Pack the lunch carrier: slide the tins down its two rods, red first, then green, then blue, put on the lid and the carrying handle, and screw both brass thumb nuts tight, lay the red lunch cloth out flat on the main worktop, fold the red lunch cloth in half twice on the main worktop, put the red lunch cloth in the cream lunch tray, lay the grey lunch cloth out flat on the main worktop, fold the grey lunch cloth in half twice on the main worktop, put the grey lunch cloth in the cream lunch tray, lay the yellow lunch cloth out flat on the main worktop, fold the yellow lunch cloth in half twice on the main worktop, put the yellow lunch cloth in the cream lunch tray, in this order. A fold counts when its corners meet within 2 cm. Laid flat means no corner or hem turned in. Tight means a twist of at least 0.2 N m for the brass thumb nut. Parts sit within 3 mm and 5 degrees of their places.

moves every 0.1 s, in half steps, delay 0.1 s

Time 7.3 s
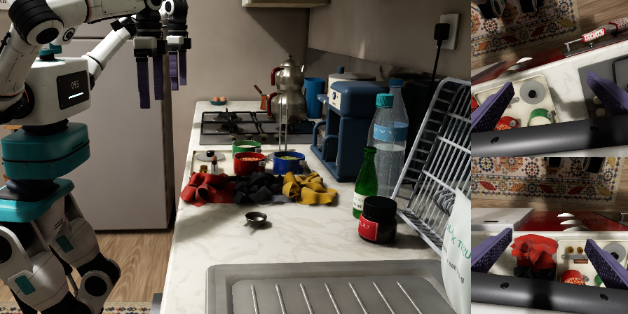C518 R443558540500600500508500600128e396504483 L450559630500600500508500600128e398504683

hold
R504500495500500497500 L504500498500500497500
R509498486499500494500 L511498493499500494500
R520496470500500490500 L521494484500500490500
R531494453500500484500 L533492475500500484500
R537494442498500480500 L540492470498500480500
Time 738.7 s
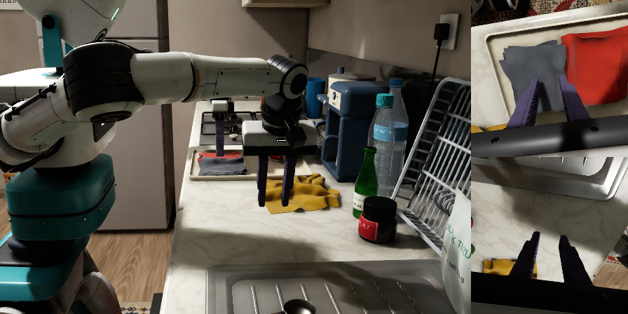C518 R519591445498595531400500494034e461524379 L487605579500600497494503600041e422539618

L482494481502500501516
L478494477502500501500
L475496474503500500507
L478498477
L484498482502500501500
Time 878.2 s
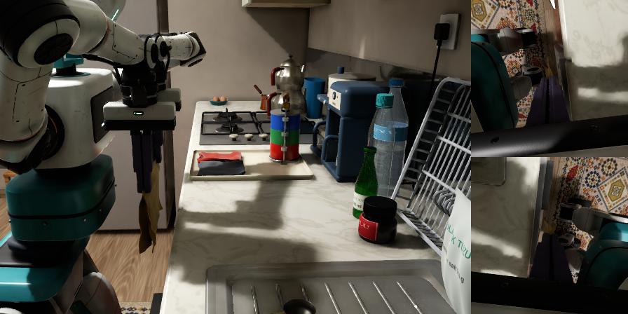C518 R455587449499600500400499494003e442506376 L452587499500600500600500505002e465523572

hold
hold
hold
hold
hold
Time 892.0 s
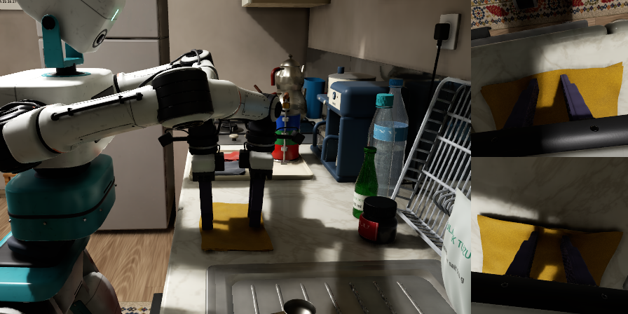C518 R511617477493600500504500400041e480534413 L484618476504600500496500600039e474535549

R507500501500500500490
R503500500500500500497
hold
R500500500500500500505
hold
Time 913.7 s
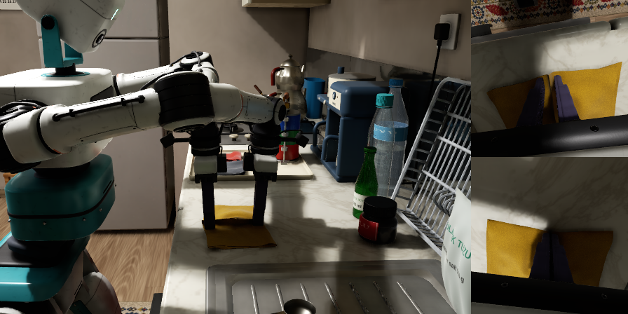C518 R513618478493600500504500400002e481535414 L486618475504600501496499600023e475536547

L500510503502500501505
hold
hold
hold
L500510503500500500506
hold
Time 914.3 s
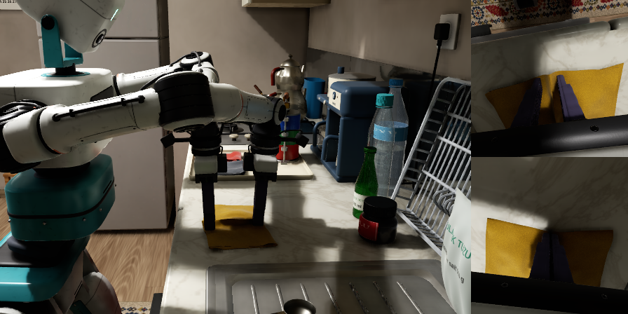C518 R513618478493600500504500400002e481535414 L486618475504600501496499600033e475536547

hold
hold
L500510503502500501505
hold
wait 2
L500510503502500501506
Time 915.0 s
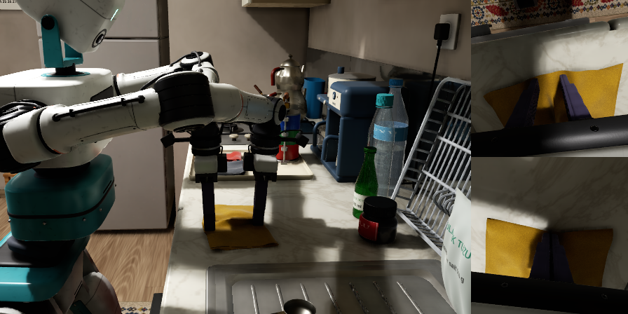C518 R513618478493600500504500400002e481535414 L486618475504600501495500600037e475536548

hold
hold
hold
L500510500500500500504
hold
L500508500
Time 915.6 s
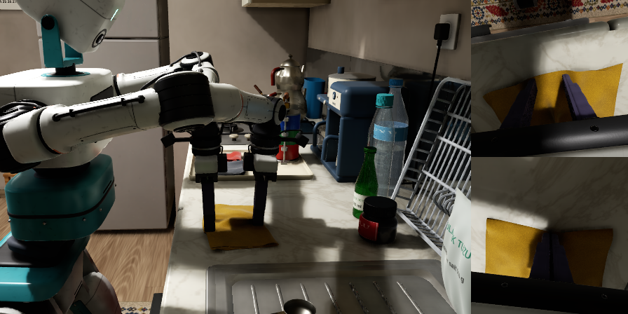C518 R513618478493600500504500400002e481535414 L486618475503600500495500600045e475536548

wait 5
L500510503
hold
L500508500502500501494
hold
hold
L500510503
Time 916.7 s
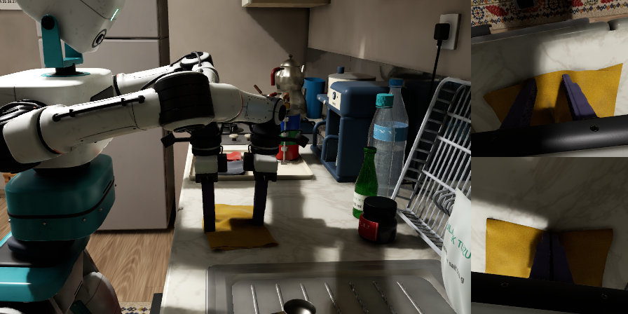C518 R513618478493600500504500400002e481535414 L486618475503600501495499600046e475536548

L500510503
hold
L500508503502500501495
hold
hold
L500510503
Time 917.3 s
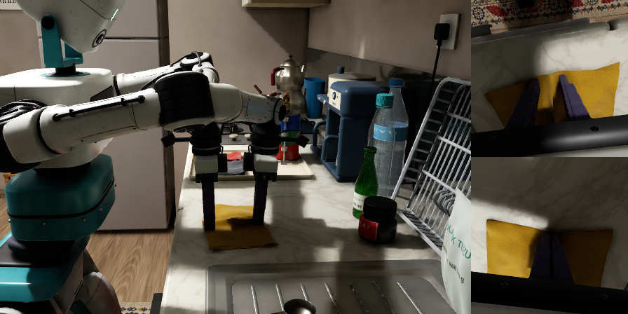C518 R513618478493600500504500400002e481535414 L486618475503600500495500600035e475536548

L500510503501500498495
hold
L500508503502500501500
hold
L500510503502500501495
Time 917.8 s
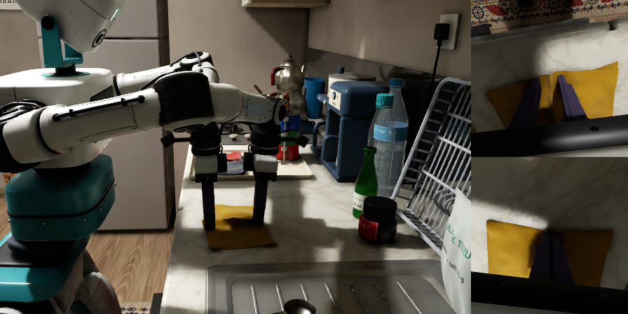C518 R513618478493600500504500400003e481535414 L486618475503600501495500600030e475536548

hold
hold
hold
L500510503502500501494
hold
hold
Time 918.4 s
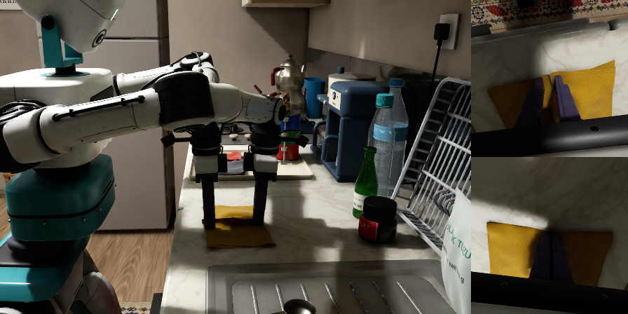C518 R513618478493600500504500400002e481535414 L486618475503600501495499600020e475536548

hold
L500510503500500500495
hold
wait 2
L499510502502500501494
hold
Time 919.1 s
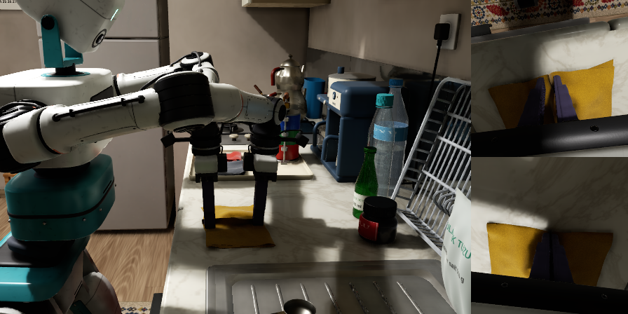C518 R513618478493600500504500400003e481535414 L486618475504600500495500600016e475536548

hold
L500508503
L500508503502502501495
L499510502502502501495
L500510500500500500500
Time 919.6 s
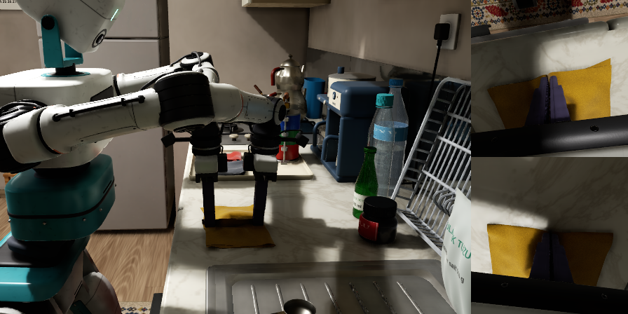C518 R513618478493600500504500400002e481535414 L486618476503600501496499600004e475536548

hold
hold
hold
hold
hold
hold
hold
hold
L500508500
hold
L500510500
hold
hold
hold
hold
hold
hold
hold
hold
hold
hold
hold
hold
hold
hold
hold
L500508500
hold
L500510500
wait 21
L500508500
hold
hold
R498500499 L500502500
R498490499 L500494500
R501478498 L500482500
R500468500 L498470499
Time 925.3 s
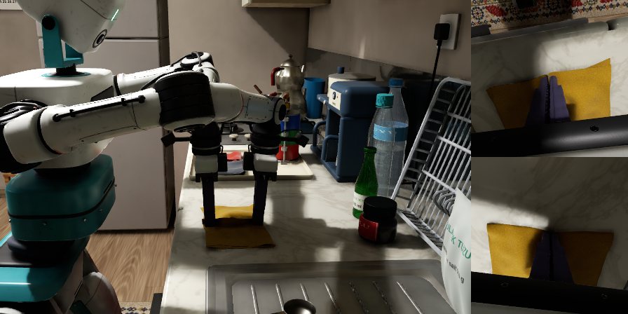C518 R513617478493600500504500400002e480535414 L486617476503600501496499600003e475536548

R499464502 L498464499
R497464500 L497464500
R497466500 L499464502500502500500
R497466497500502500500 L497464500
R497462497500506500500 L497464500500506500500
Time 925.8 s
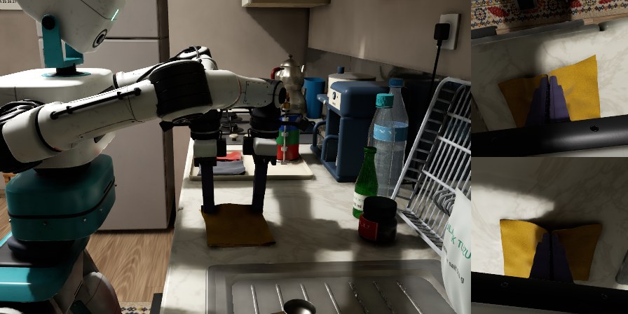C518 R513608478493600500504500400002e479531414 L485608476503600501496499600003e474532549

R497462497500508500500 L496462502500508500500
R495460496500508500500 L495460503502508501500
R494460495500508500500 L493462502502508501500e492476501
R492464494500508500500 L493464502500508500500
R491468495500508500500 L491466505500508500500
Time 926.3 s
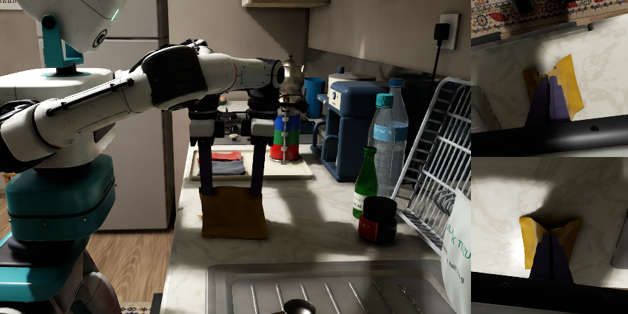C518 R512597477493600501497500400002e477526412 L484597476503600501503499600003e472527550

R491474495500510500500 L492472507500510500500
R489478494500512500500 L491480505500510500500
R488484493499516502500 L489486507500516500500
R485488493499522502500 L488488508500524500500
R481490492500526500500 L485490509502526501500
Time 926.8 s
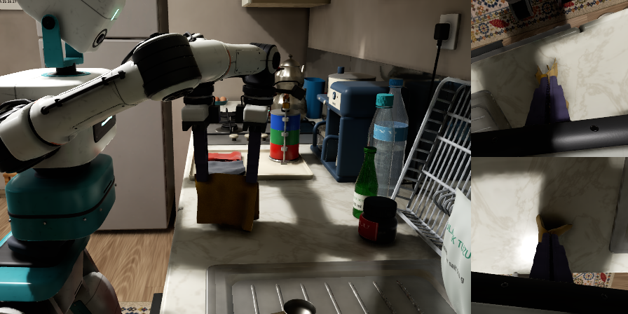C518 R509590475493600501486500401002e475522409 L481590477503600500513499599003e470524552

R478490490500526500500 L483490512502526501500
R473492486500526500500 L480490512500526500500
R469492488500526500500 L479492514500526500500
R469492488500528500500 L479494514500526500500
R467494486500528503500 L477494515500526500500
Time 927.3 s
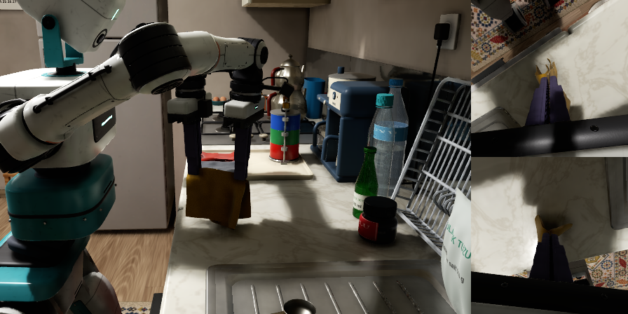C518 R502587472494600503462501407002e471518403 L477588481503600499538499593003e470524556

R464494487500526503500e479482478 L477494515502526501500
R463494488500526500500 L476494514502526501500
R462494487500526500500 L476496511500526500500e496498515
R463496488499526502500 L477496512500526500500e496498515
R465498489499526502500 L480496509500526503500e498502512
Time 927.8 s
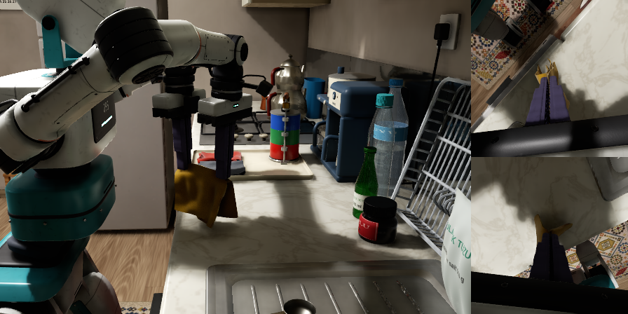C518 R492586468495600505440501420002e466513396 L470586484503600499560499580003e469524560

R465498489500526500500 L480498509500526503500
R465500489502524501500 L479500506500526500500
R466500491500522503500 L481500505500524500500
R465500492497522503500 L483500505500522503500
R465502492497522503500 L483502505500522503500
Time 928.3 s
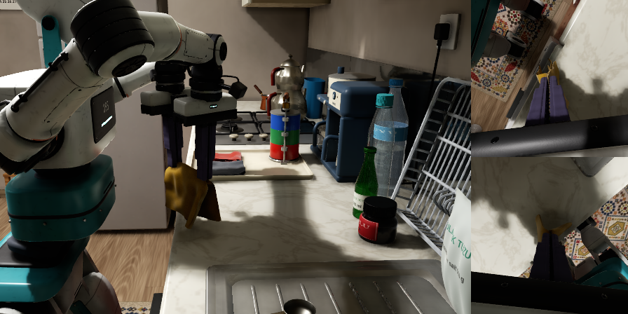C518 R483585466496600506423500437002e460510391 L465585486502600498577500563003e469525563

R462502493500522503500 L483502505499522502500
R461500491500522503500 L482500503499522502500
R461500491499522502500 L482500503500522503500
R461502494499522502500 L485502503500522503500
R461502494500522503500 L485502503499522502500
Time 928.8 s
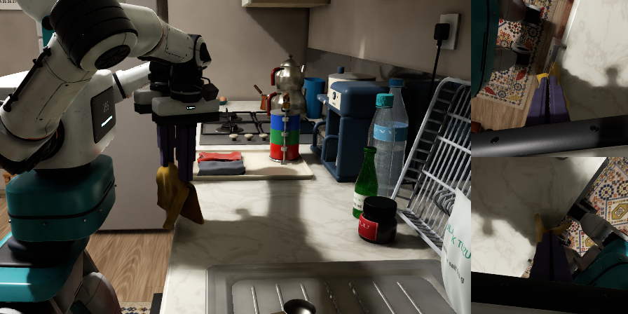C518 R472586463495600506411498455002e456508388 L460586488500600497589502546003e470528564

R462502493500520503500 L485502503499522502500
R464502494499520502500 L485502503499522502500
R465502495497522503500 L485504503500522503500
R470502496499522504500 L485504503500522503500
R470504496500522503500 L486502501499522502500
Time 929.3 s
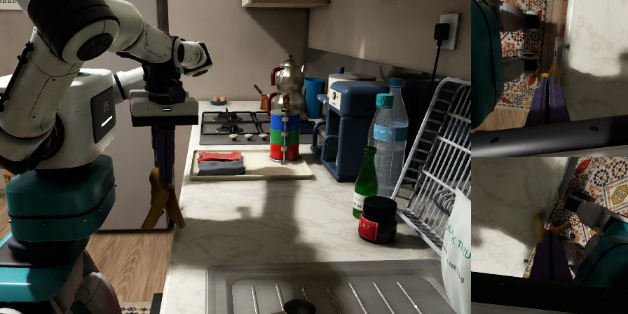C518 R462586462495600506404497474002e451505385 L456586489497600497597503526003e471530564

R473504496500520503500 L487502500499520502500
R476504498500518503500 L486506501500518503500
R480512499497514503500 L487514500500512503500
R481522498497508503500e498492506 L489520501499508504500
R483530499499504504500e503498505 L489528501499506504500e503512505
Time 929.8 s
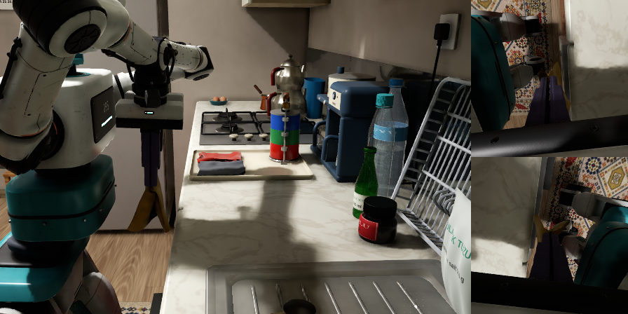C518 R455588461494600506401494492002e448503385 L452588489495600497599506509003e472533563

R486534499500504503500e509502505 L490536500499504502500
R490530500500504503500 L491532498499504502500
R493522499 L494522501
R497512500 L497510500
hold
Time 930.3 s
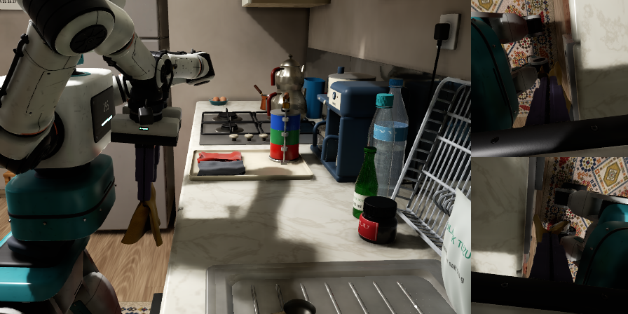C518 R452596461491599506400492495002e450503386 L449596489492600496600508505003e473537564

R498500499
L500500500
hold
hold
hold
hold
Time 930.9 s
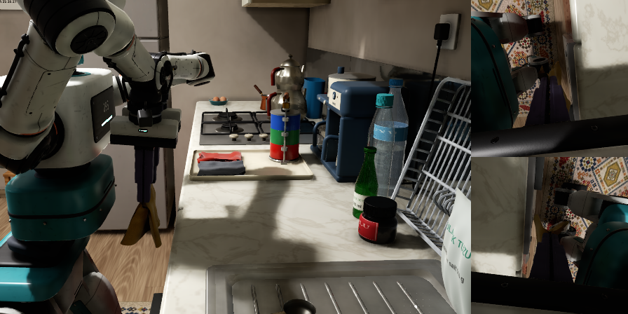C518 R451596461492599506400492495002e450503386 L449596489492600496600508505003e473537564

hold
hold
R504504501499502502500 L506504499
R510508503 L510510500500500503500
R516512503500500503500 L514514501
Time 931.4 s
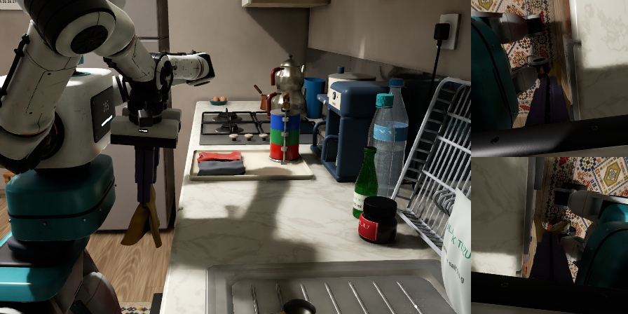C518 R452596461491599506400491496002e450503386 L450596489492600496600508505003e473537564

R520514504500500503500 L520514501
R523512503500502503500 L523512500499502502500
R524510502 L524508502
R526506500 L526506503
R526504500499500502500 L527506501500500500500
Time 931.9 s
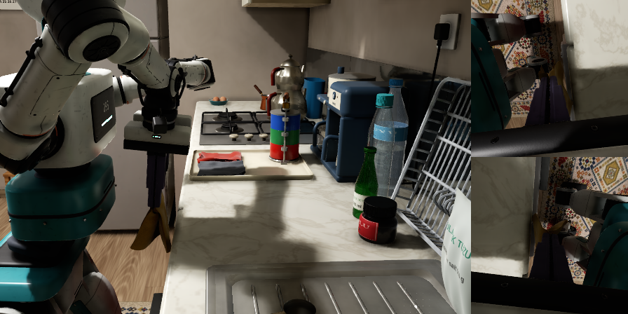C518 R457600462489599506401489497002e454506388 L455600489490599496599510504003e473541566

R527504501 L527504501500500503500
R529504503 L529504503
R527504501500502500500 L527504501
R526506500 L527504501500502500500
R526506500500500503500 L527506501499502502500
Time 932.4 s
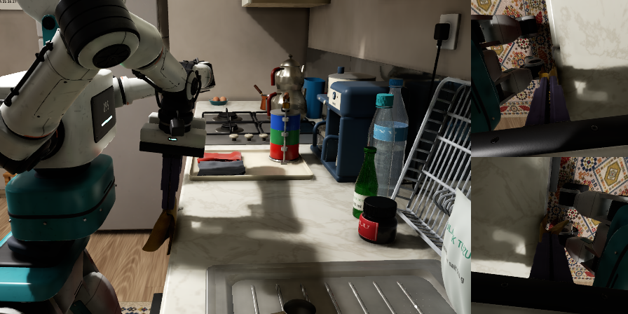C518 R465601462488599506401488497002e457508389 L463601490488599496599512504003e473543567

R526508503 L527508501500500503500
R526508503500500503500 L526508500500500503500
R526508500 L526508500
R526508500499502502500 L524508502499500502500
R524508502499502502500 L524510502
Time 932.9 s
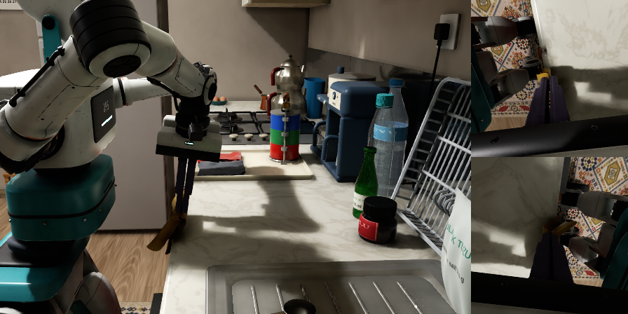C518 R472603462485599506401485497002e461511391 L470603490486599496599514503003e473545567

R524510502500500503500 L526510503500500503500
R526510500500500503500 L524508502
R524510502500500503500 L526508500500500503500
R524508502500500503500 L526510500
R524510502 L524510502500500503500
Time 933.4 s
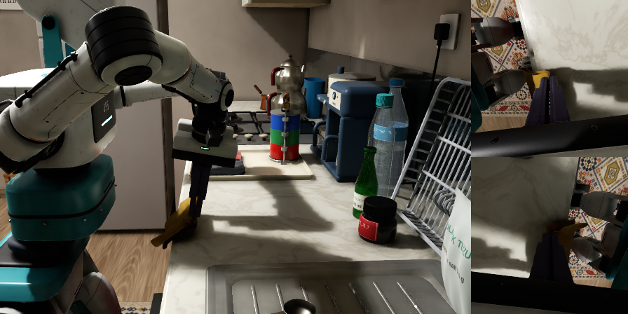C518 R479605463482598506402482498002e464514393 L477605490483598496599517503003e474548566

R524510502499502502500 L524510502499500504500
R524510502499502504500 L524510502
R526510500 L526510503499500502500
R526510500500500503500 L526510500500500503500
R524510502500500503500 L526510500500500503500
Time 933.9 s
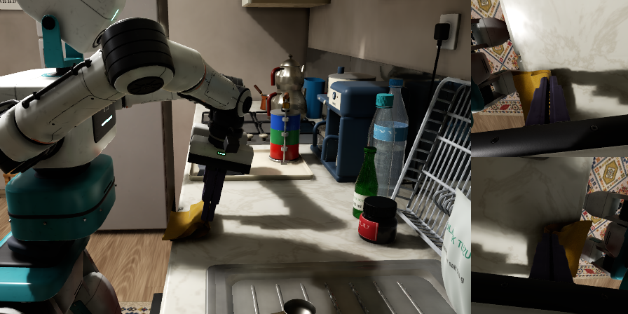C518 R485608463479598506402479498002e468517396 L484608491480598495598520502003e474550565

R524510502500500503500 L524512502500500503500e502498491
R524510502500500503500 L524510502500500503500
R524510502499500504500 L524508502499500504500
R524510502 L524508502
R526508503500500503500 L524510502500500503500
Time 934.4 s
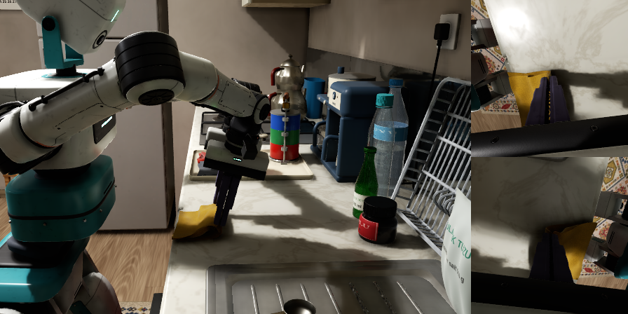C518 R492611463475597505403475498002e471522399 L490611491476597495597524502003e475551562

R526508500499500504500 L526508500500500503500
R526508500499500504500 L526508500499500504500
R526508503500500503500 L527508501499500504500
R526506503500500503500 L527506501500500503500
R524506502499500504500 L524506502500500503500
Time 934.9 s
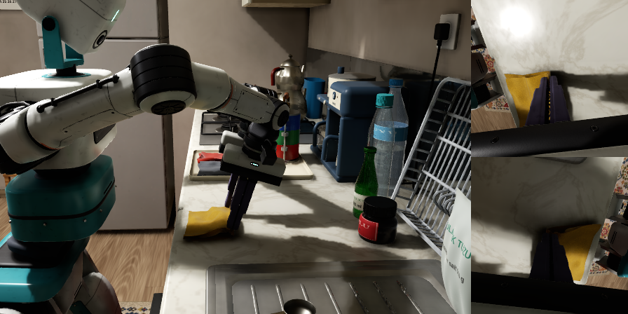C518 R499613464472596505404472498002e475526403 L498613491472596495596528502003e476553558

R520506501 L520506501500500503500
R514504501500500503500 L514504501
R508502499 L507502501500500500500
hold
hold
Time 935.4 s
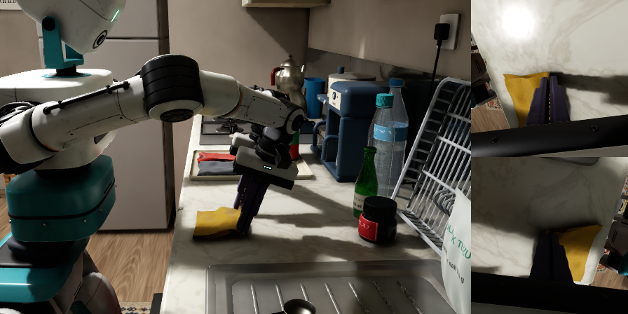C518 R504614464468595505405468498002e477529407 L502614492470595495595530502003e476554555

hold
R500500500500500500528 L500500500499500502527
hold
hold
hold
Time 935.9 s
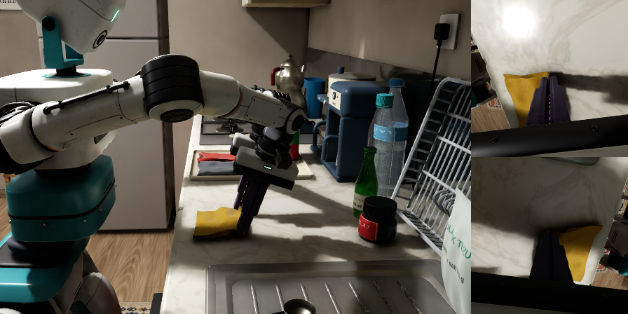C518 R504614464469595505405469498002e477529407 L502615492469595494595531502013e476554555

hold
hold
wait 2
R502500501500500497500 L502500501501500498500
R504500501501500493500 L504500501502500494500
R510498500500500487500 L510498500502500488500
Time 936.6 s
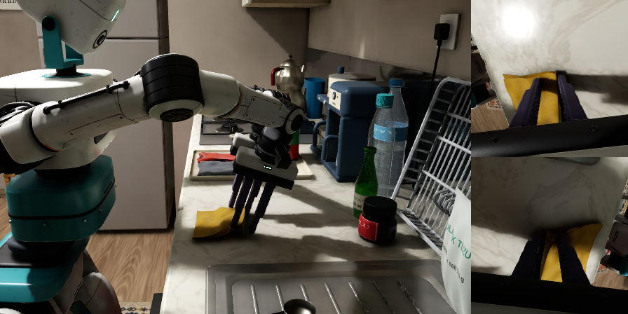C518 R504614464470595505405470498030e477529407 L503615492470595495595530502030e476554555

R513498500501500483500 L514498501501500483500
R514500501501500480500 L516500503501498480500
R517500501501500480500e488474490 L516500503501498480500
R517502501502500478500 L516502500501500480500
R514504501502500478500 L516504500499500479500
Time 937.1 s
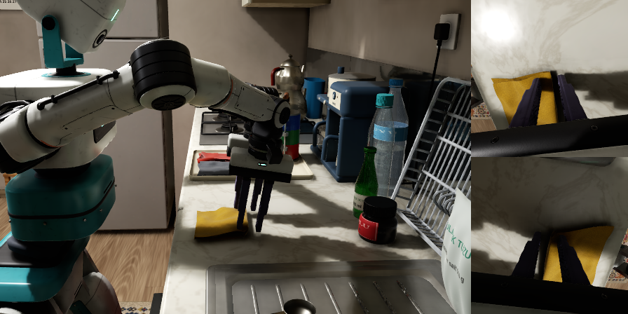C518 R508614465487599506401487498030e474524404 L506614492487599496599513503030e476552558

R510506500500500482500 L512506502500500482500
R507506501500500484500 L507506501501500486500
R504506501502500491500 L503506500502500491500
hold
hold
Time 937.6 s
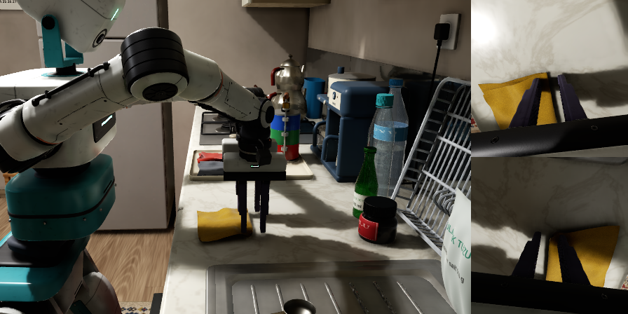C518 R510616465500600507400500498030e472520402 L508616492500600497600500503030e475551562

hold
hold
R500492500 L500490500
R500482500498498499500 L500480500
R500472497 L500472500e500482497
R500468497500496500500 L501466498500498500500e497476500
